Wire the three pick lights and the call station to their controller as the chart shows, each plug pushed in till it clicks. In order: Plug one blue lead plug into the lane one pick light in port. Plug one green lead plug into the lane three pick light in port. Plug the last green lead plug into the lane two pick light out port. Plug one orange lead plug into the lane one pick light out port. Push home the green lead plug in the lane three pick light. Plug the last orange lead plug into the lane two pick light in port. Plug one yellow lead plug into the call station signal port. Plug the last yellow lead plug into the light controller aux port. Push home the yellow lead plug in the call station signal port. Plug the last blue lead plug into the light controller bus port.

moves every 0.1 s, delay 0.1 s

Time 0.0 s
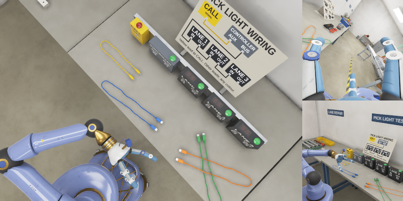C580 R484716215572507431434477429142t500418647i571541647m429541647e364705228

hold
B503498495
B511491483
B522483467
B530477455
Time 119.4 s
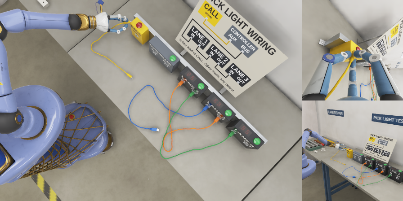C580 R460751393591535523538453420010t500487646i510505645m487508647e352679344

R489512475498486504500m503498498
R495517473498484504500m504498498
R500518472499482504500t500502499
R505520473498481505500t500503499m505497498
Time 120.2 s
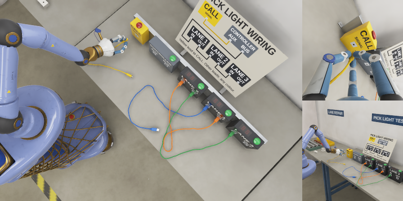C580 R458765375568545558573455449009t500488646i509505645m487508647e376665332

R506508498i496499498
R504504500500498500500
R503502501500499500500t500501499i497500499m504498498
hold
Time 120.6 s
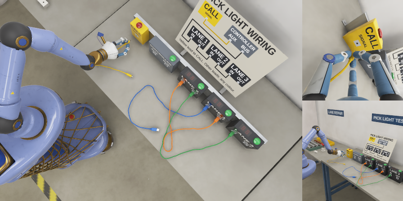C580 R460769374563547561577456454009t500488646i509505645m487508646e383667331

hold
hold
R503503503502498498500e501509506
R506506506504497496500
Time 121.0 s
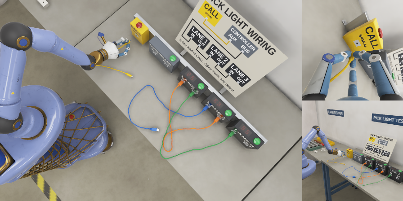C580 R461769374563547562577456454010t500487646i509505645m487508646e384667331

R508508508505496495500
R509508509505496494500
R509506508504496495500
R508504506503498497500
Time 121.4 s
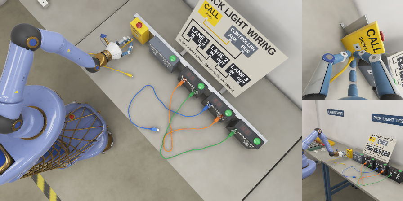C580 R464772378563538568576453456010t500487646i509505645m487508646e387675334

R507501505
R506499506
R505499506
R505500504
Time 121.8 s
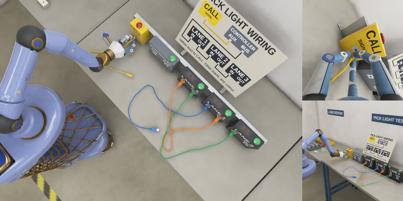C580 R467772381563535570576453455010t500487646i509505645m487508646e389679335

R504500502503500497500
R502501501506500494500
R502502502507500492500
R502502503508500491500
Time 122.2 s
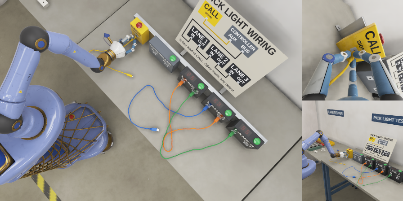C580 R468773382564528571574451453009t500487646i509505645m487508646e390682336

Rt500503499m504497498
R501500500502500498500i498499499
R500499500t500504499
Rt500503499i499499500
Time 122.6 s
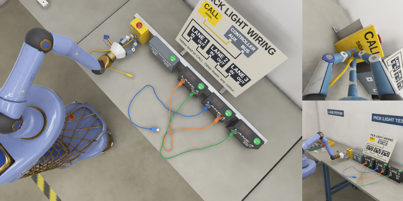C580 R469773382566519573570449450009t500487646i508505644m488508646e391688337

Ri500499500m502497499
hold
R501500500t500506497i496497497m507494496
R501501501t500512494i489493493m514491492
R502501501t500515492i486491490m518488488
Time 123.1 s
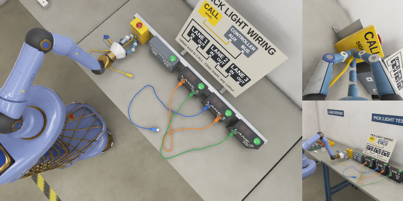C580 R469773382566519573570449450009t500487646i508505644m488508646e391688337

R502501502i486491490m518488488
R503501503t500517491i484491489m520486486
R504501504t500519489i482490487m522485484
R505501505t500522487i480488485m525483481
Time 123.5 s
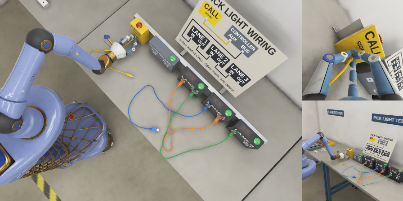C580 R469773383566519573570449450006t500488646i506503643m489508645e392688337

R506501505
R506501506
R507501507m524483481
R507501507t500521487i479489484m525484481
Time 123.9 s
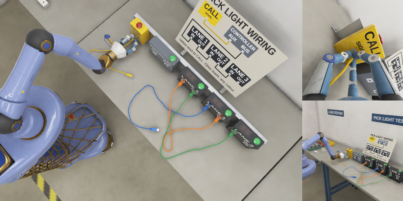C580 R470773383566519573570449450005t500488646i506503643m489508645e392689337

hold
hold
R507501507t500522486i479488483m526484480
R508500508
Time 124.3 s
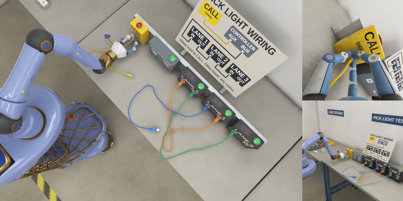C580 R470773383566519573570449450005t500488645i506503642m489508645e392689337

Rm526483480
R505501505i480489485
Rt500519488m517483484e498504502
hold
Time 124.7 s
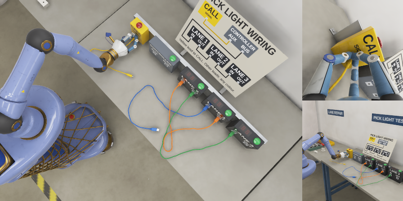C580 R471772385566519573570449450000t500491644i503500640m499509642e392688337

Rt500494503i509507507m491497505
Rt500501500i502503503m496494501
R502503499t500510494i491497495m507487493
R501503499t500501500i502505503m493495503
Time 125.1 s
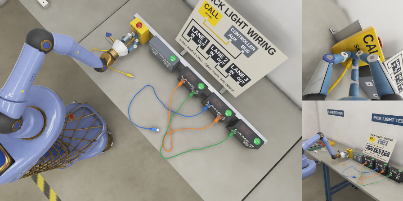C580 R471772385566519573570449450002t500488646i506500642m499509642e391689337

R500502498t500508496i493500497m502490497
R499502498t500515491i484495490m511485490
Rt500517490i483494488m513484488
Rt500515492i485495491m511485490
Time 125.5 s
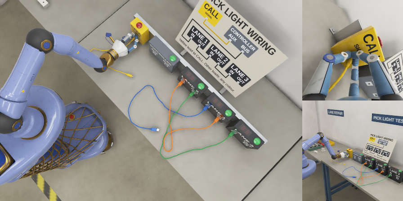C580 R471772385566519573570449450001t500489645i505499642m500509642e391689337

Ri486496492m509486492
Rt500497501i505508504m490497504
Rt500503499i498504501m497493501
R500503498t500499501i503507504m492496504
R499503498t500505498i496502500m498492500
